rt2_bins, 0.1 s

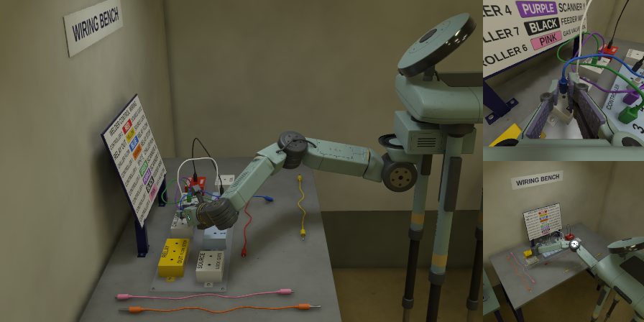R 913 142 91, 57 -74 -36, -79 -61 1, 14. Base. Camera 634 1673 877, 6 -93 -37, -100 -5 -3

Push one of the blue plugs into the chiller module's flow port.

0 128 128 128 128 128 128 255 128 128 128
